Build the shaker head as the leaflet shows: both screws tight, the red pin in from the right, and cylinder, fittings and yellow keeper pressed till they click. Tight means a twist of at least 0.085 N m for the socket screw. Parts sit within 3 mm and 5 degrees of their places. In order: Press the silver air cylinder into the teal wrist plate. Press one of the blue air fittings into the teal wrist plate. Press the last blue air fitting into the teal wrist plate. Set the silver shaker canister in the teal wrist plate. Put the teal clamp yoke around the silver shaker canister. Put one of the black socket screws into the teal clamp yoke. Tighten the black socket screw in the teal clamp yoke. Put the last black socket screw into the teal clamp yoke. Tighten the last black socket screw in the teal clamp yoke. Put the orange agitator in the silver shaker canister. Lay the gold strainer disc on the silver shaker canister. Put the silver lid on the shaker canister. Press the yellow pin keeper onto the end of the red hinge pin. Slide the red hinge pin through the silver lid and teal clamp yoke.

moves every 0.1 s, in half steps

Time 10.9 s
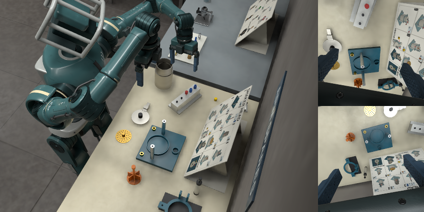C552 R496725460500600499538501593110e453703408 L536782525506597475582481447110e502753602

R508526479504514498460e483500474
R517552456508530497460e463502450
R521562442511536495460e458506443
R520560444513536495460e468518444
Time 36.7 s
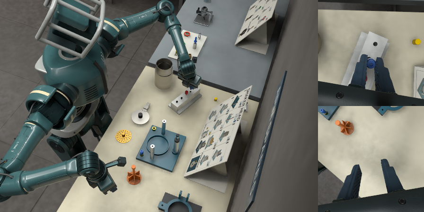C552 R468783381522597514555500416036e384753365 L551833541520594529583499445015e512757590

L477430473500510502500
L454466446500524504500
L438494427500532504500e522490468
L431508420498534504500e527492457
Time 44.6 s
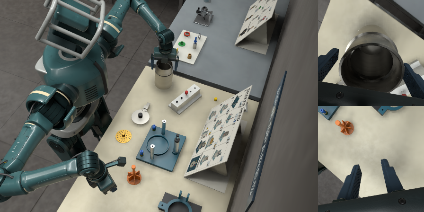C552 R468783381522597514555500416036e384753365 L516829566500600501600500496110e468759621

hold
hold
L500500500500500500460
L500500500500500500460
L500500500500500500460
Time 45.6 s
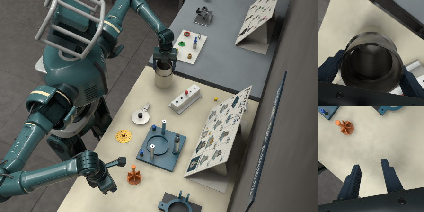C552 R468783381522597514555500416036e384753365 L516828566500600501600500497088e467759621

L500454478500506500500
L497448441500514500500
L494450415500520500500
L493452405500522500500
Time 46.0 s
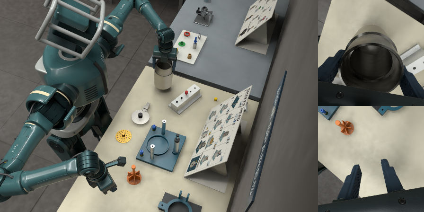C552 R468783381522597514555500416036e384753365 L515818555500600501599501488088e476759618

L492452407500522500500e591482458
L494452407500522500500e590472448
L494452407498522498500e590468438
L494452407500522500500e586464433
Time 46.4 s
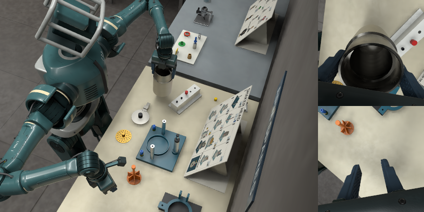C552 R468783381522597514555500416036e384753365 L514809535500600501596500472088e496753607

L494452407500522500500e581462423
L494452407500522500500e574462416
L492452407498522500500e562460412
L494452407498522500500
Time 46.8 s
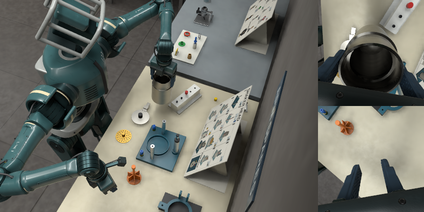C552 R468783381522597514555500416036e384753365 L513799514499600501590501456088e512745589

L494452407498522498500
L495452405498522498500
L495452405498522498500
L495452405500522500500
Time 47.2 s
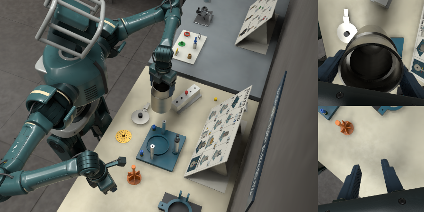C552 R468783381522597514555500416036e384753365 L512789494500600500581500442088e521738568

L494452407500522500500e513466403
L495452405498522500500e505466406
L494456409498522498500
L494464413498522498500
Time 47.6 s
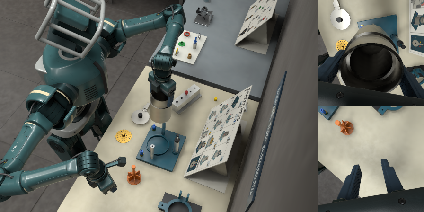C552 R468783381522597514555500416036e384753365 L510779473500600500570500429088e522731547

L496492431498518500500
L499538460
L500576486500502500500
L500596498
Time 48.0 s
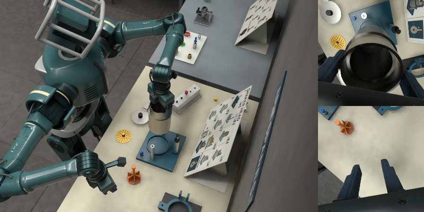C552 R468783381522597514555500416036e384753365 L509785463500600499564499423088e523735537

L500602502
L500602502e510546499
L500602502e507544493
L500602500e507546495
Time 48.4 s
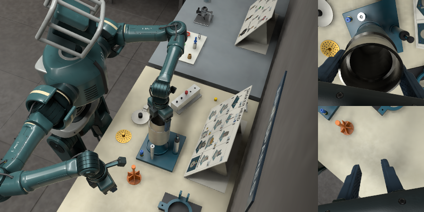C552 R468783381522597514555500416036e384753365 L510808463500600499565499424088e525745537

L498578500
L500536502
hold
hold
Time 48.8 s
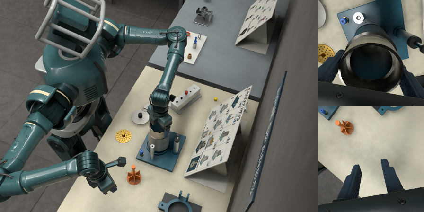C552 R468783381522597514555500416036e384753365 L510819463500600499565499424088e526750536

L498496500
L498498500
L496504498
L494508499
L496510500
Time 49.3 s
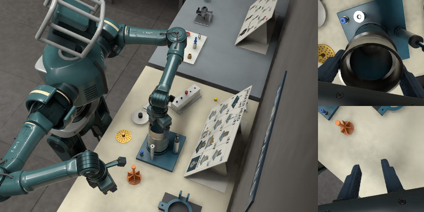C552 R468783381522597514555500416036e384753365 L509820463500600499565499424088e526751535

L498512500
L500514500
L500514500
L500514500
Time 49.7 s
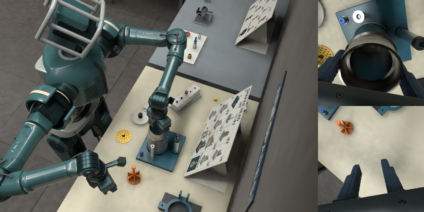C552 R468783381522597514555500416036e384753365 L509824463500600499565499424088e526753535

L500510500
L500504500
hold
hold
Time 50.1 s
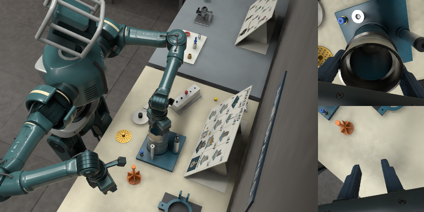C552 R468783381522597514555500416036e384753365 L509825463500600500565500424088e526754535

R500500500500500500529 L500504500498500500514
L500504500498500500512
hold
hold
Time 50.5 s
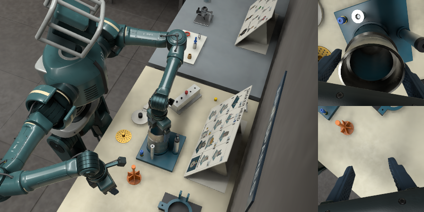C552 R468783381522597514555500416064e384753365 L509825463500600499565499424100e526754535

hold
hold
R517512506500496500500 L500486500
R553534516498488502500e541460493 L500462500
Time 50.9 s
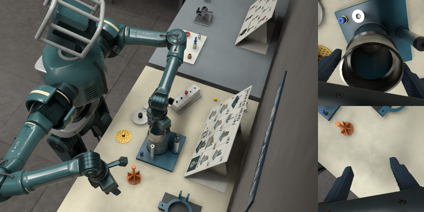C552 R470785382521597515557500418065e385752364 L509823463500600499565499424100e526753535

R576552523496482504500 L500444500
R584556526496480502500 L502440500
R583558528498478502500 L506446521500492500500
R584556526498478502500 L516456558496478500500
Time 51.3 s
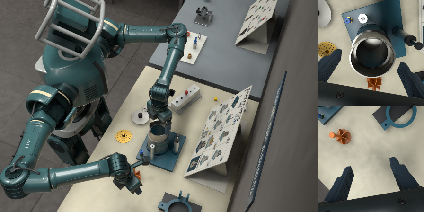C552 R488797387516598515569500427065e402741363 L510811466501600498568498427100e526747538

R583556528498480500500 L526464588492468499500
R585556530496480500500 L529466596490464501500
R583556528496480500500 L527468596492462501500e480490621
R584556526498480500500 L528468594492462501500e470492619
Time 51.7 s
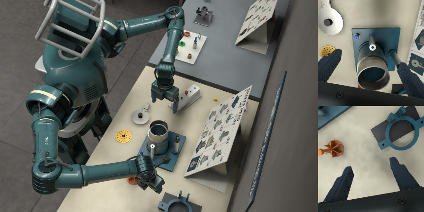C552 R506809393513598515579499439065e424738366 L516804487502600492585494448100e524745563

R584558526500480500500 L528468594492464503500e461498616
R586558526498478502500 L528466594492464503500e451500609
R584558526498478502500 L528468594492464503500
R584556526498480500500 L528466594492464503500
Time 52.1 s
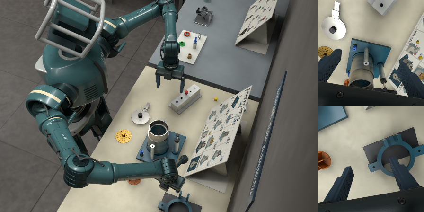C552 R523822399509598516588500452065e446743373 L522797507504599485596493473100e513745587

R584556526498480500500 L530466594491464505500
R585558528500478500500 L530466592491464505500
R566546522500484500500 L530468592491464505500
R531522510500492500500 L530468592491466505500
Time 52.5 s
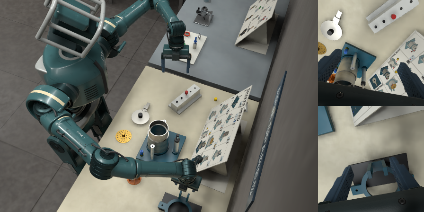C552 R539832404506598516593501463065e463754386 L529789527505598479600495500100e498749605

R508504501 L528466594491466505500
L528466594491464507500
L524474573493472505500
L512488536
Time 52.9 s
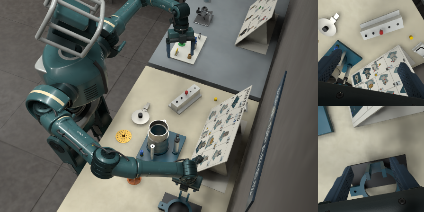C552 R539832404506598516593500464065e464755387 L533783545506596474598500522100e485754614

hold
L500500498502500500500
hold
R499512494
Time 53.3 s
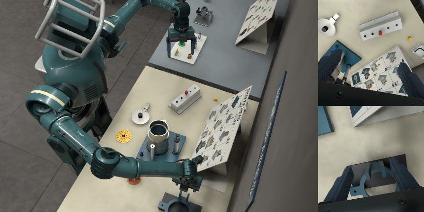C552 R539832404506598516593500464065e464755387 L534783545506597475598500522100e485754614

R498534482498500498500
R495550473
R493552473
R494538481
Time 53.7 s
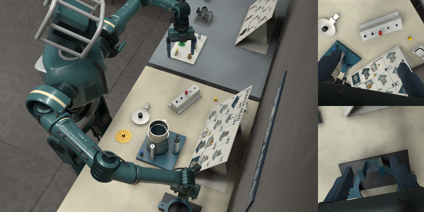C552 R538841399507599516593499464065e463760386 L534783545506597475598500522100e485754614

R497518492
hold
hold
R500500500500502500460
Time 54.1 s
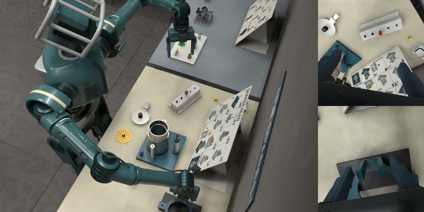C552 R537843398507599516593499464064e463762386 L534783545506597475598500522100e485754614

R500500500500502500460
R500500500500500500460
R500498500500500500460
R500500500500500500460
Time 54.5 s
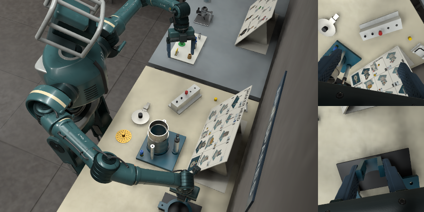C552 R537843398507599516593499463041e463762386 L534783545506597475598500522100e485754614

R500500500500500500490
R500496500498500500490
R500480500500500500490
R500458502500502500500
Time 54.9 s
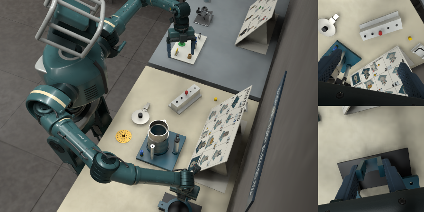C552 R537842398507599516593499463041e463761386 L534783545506597475598500522100e485754614

R499438510498514500500
R498426520498530502500e489442491
R496422522498536504500e490434497
R496420522498538504500
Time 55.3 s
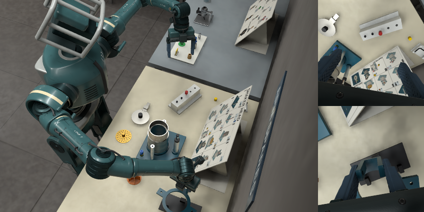C552 R537825402509599512583499444041e461749384 L534783545506597475598500522100e485754614

R495420524498538502500
R495422524498536502500
R495422524500536502500
R495422524500538502500
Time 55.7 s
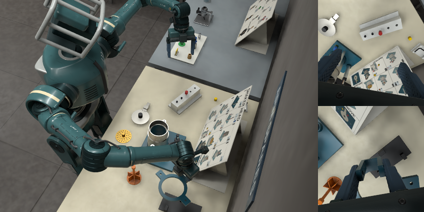C552 R536809407511599509564500423041e458738384 L534783545506597475598500522100e485754614

R495428526498538502500
R492438533498536502500
R488460549500536500500
R487480561500538500500
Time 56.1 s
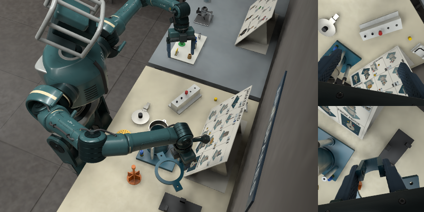C552 R533798415513599504540499409041e457729387 L534783545506597475598500522100e485754614

R484496571500538500500e509466529
R483502577500538500500
R483504579500538500500
R483506579500538498500
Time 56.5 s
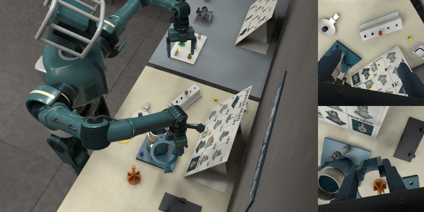C552 R530798431514599500513498401041e459722394 L534783545506597475598500522100e485754614

R483506579500538498500
R481506576500538498500
R483508577500538498500
R483514577500538498500
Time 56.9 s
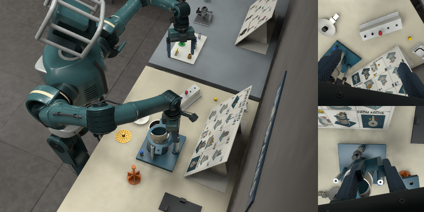C552 R526800448516599496485498401041e463717404 L534783545506597475598500522100e485754614

R483520577500538498500e521478567
R482522568500534496500
R489514543500522498500
hold
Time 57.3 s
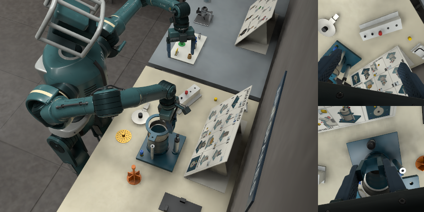C552 R523804460517598492465499406041e467713417 L534783545506597475598500522100e485754614

hold
hold
R500506496
R501512494
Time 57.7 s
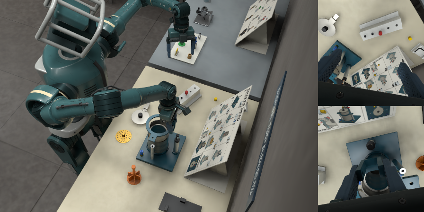C552 R523805459517598493465499406041e467714417 L534783545506597475598500522100e485754614

R501514494
R500514496
R500520500
R500528500
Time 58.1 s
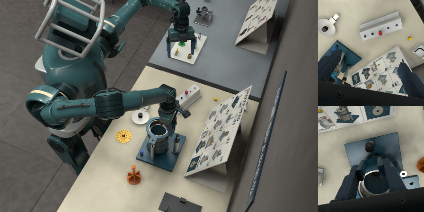C552 R523809458517598493465499406041e468715417 L534783545506597475598500522100e485754614

R500540500
R500548500
R500542500
R500528500
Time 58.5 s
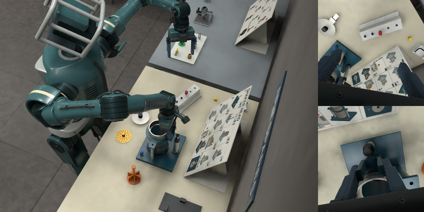C552 R524818458517598493465499406041e471720418 L534783545506597475598500522100e485754614

R500512500
hold
hold
R498502500500500500515
R498502500500500500512
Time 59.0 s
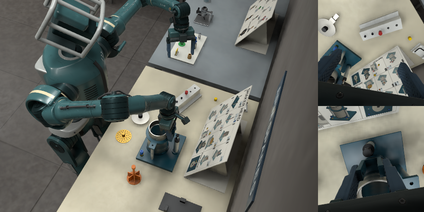C552 R524819458517598493465499406041e472720418 L534783545506597475598500522100e485754614

hold
hold
hold
hold
R500480500 L502512496500484504460
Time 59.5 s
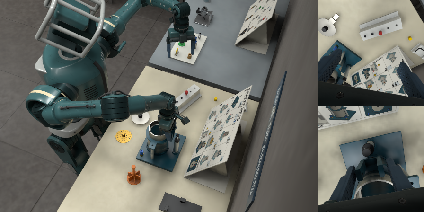C552 R523819458516598493465499406053e472720418 L534783545506597475598500522100e485754614

R500458500 L503522492501470508460
R500448500 L503528490503464508460
R497452494 L503528490503464508460
R476460467502500498500 L503528492501464508460
